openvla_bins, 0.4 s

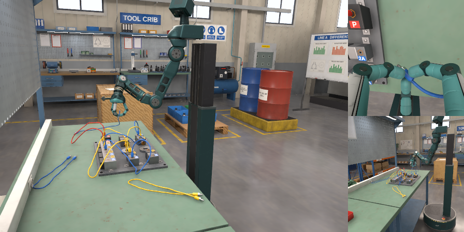R -364 5 1725, -1 99 13, 18 -12 98, 10, tips 0 -11 134, 12 7 136, -13 8 136. Base. Camera 1414, 2 -97 -24

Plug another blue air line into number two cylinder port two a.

162 146 69 198 139 118 0 128 128 128 127 128 128 129 128 129 128 128 128
